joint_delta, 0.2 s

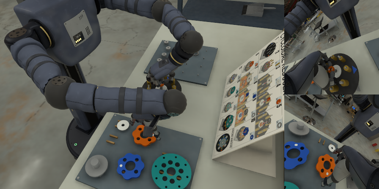R joints 90 24 -98 52 116 -115 -145, 556 -220 47, 0 0 -100, -100 6 0, 68, tips 16 -10 123, 15 104 124, 6 43 74, -10 40 66, -22 39 59. L joints 85 4 -76 54 115 -102 -93, 522 -30 90, 0 0 -100, 85 53 0, 10, tips 17 -29 107, 18 -63 109, 6 -45 65, -10 -42 58, -22 -41 53. Torso joints 643. Base. Camera 830 -571 707, -41 55 -73, 85 51 -9

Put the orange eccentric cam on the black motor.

R500500500500500500500499t500500500i500500500m500501499l500500500 L495500499500497503497490t500498499i501505498m500500500r500500500l500500500 B500500500
